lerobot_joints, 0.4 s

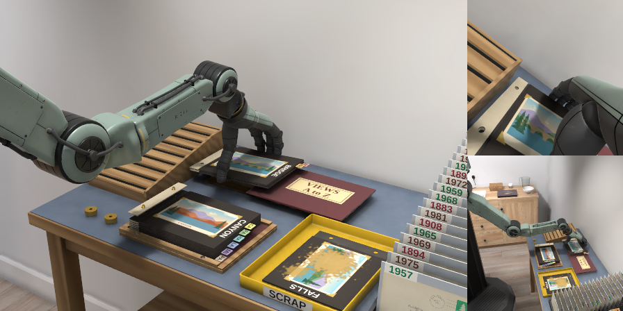R joints -40 39 61 4 -61 -6, 631 514 39, 1 2 -100, 70 71 2, 115, tips 20 -27 140, 28 138 142, 5 138 143, -16 138 139. Torso joints 625. Base. Camera 394 -822 666, 14 90 -41, 99 -17 -2
{"j1.pos": -40.5, "j2.pos": 38.9, "j3.pos": 60.5, "j4.pos": 4.0, "j5.pos": -61.5, "j6.pos": -5.5, "grip.pos": 100, "thumb_x.pos": 20.3, "thumb_y.pos": -26.7, "thumb_z.pos": 139.7, "index_x.pos": 27.5, "index_y.pos": 138.1, "index_z.pos": 141.7, "middle_x.pos": 5.2, "middle_y.pos": 138.1, "middle_z.pos": 143.4, "ring_x.pos": -15.9, "ring_y.pos": 137.9, "ring_z.pos": 138.5, "t1.pos": 625.2, "forward.pos": 0.0, "left.pos": 0.0, "turn_left.pos": 0.0}

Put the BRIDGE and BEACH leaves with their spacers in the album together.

{"j1.pos": -40.3, "j2.pos": 37.6, "j3.pos": 64.4, "j4.pos": 4.1, "j5.pos": -64.0, "j6.pos": -5.5, "grip.pos": 100, "thumb_x.pos": 16.2, "thumb_y.pos": -22.7, "thumb_z.pos": 140.7, "index_x.pos": 27.5, "index_y.pos": 130.0, "index_z.pos": 145.0, "middle_x.pos": 5.4, "middle_y.pos": 132.3, "middle_z.pos": 144.9, "ring_x.pos": -15.4, "ring_y.pos": 134.1, "ring_z.pos": 139.8, "t1.pos": 625.2, "forward.pos": -0.1, "left.pos": 0.0, "turn_left.pos": 0.0}
